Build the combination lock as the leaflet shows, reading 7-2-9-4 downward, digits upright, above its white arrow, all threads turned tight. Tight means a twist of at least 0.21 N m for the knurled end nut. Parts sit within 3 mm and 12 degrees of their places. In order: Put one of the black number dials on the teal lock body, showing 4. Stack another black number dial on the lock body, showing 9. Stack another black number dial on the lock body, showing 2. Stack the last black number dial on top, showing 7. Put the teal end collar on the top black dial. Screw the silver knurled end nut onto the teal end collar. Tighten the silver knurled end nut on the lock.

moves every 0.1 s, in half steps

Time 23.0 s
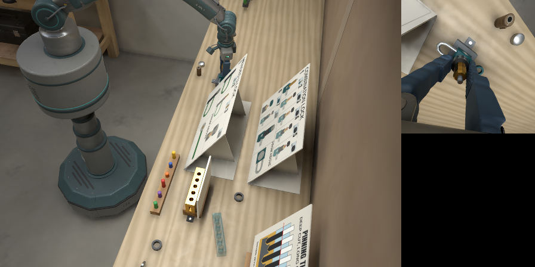C551 R525786575499600509488491599038e448665571

hold
hold
R498498500
R498496500
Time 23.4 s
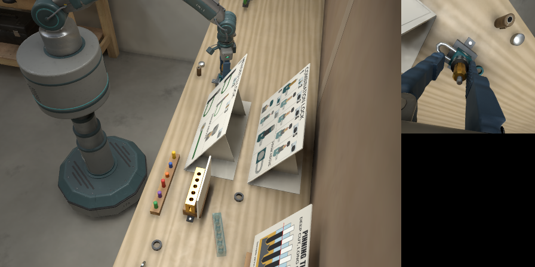C551 R525787575499600509489491599047e448665571

R498488501
R497476503
R497456505
R496436501
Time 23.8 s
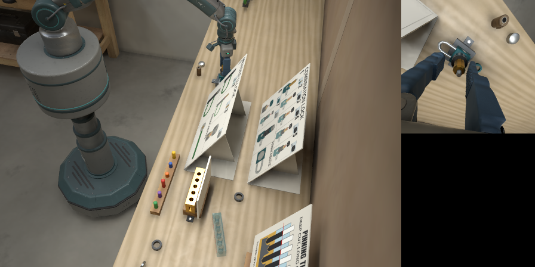C551 R525781575499600509489491599047e447663571

R488420489
R482412471498500500500
R470422444
R456438422498498500500
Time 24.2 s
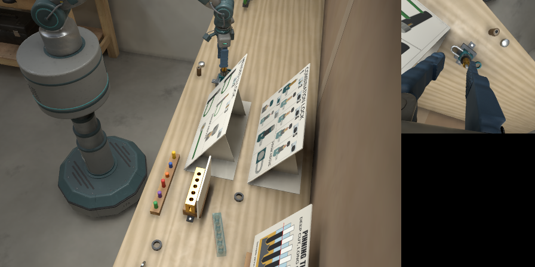C551 R520765567500600508488492599047e440651568

R451448411498498501500
R451448411496500501500
R453448411496500501500
R451446411496498499500
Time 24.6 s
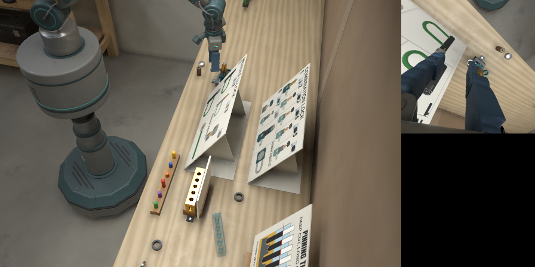C551 R511754548500600506488494599047e432640560

R451446411
R451448411496500501500
R451450411
R451448411496498501500
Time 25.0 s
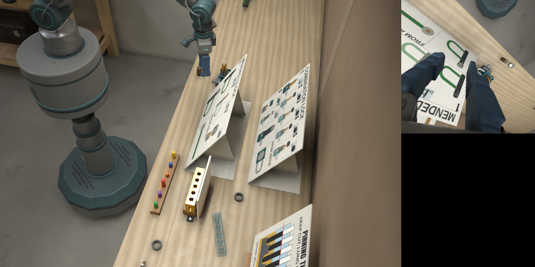C551 R501743529500600504487496599047e422632552

R451446411496498501500
R451446411
R451448411496500501500
R452450413
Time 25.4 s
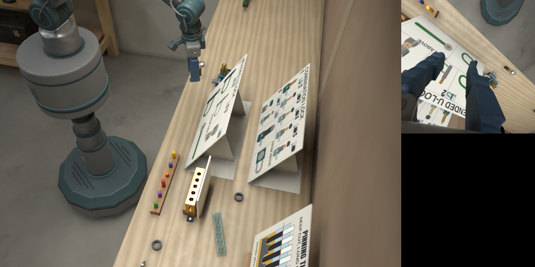C551 R491733510500600502486498599047e414627546

R458456425496498499500
R463462436
R474472455
R482480471498500501500
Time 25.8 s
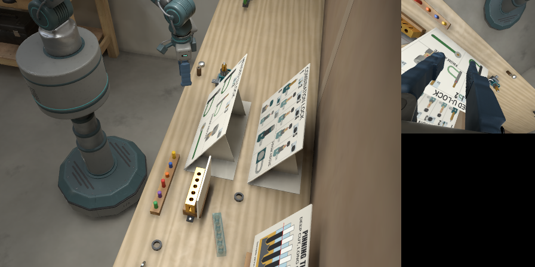C551 R485726497501600501485499599047e408624542

R489490487
R495494497
hold
hold
hold
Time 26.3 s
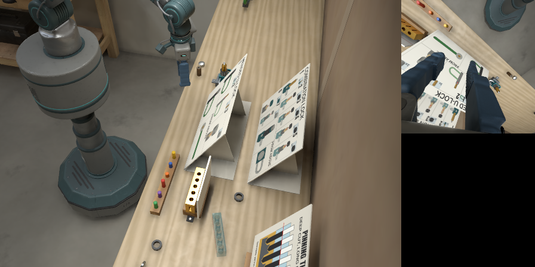C551 R484725496500600500485500599047e408624541

B499495500
B498486500
B497475500
B495465500
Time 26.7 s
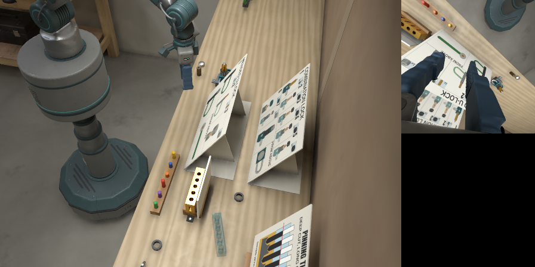C551 R488725490500600500485500599047e411624536

B494457500
B493449500
B492443500
B492438500
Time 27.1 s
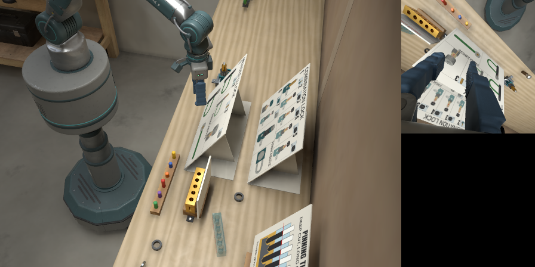C551 R499725471500600500485500599047e421624518

B492435500
B491434500
B491435500
B491437499
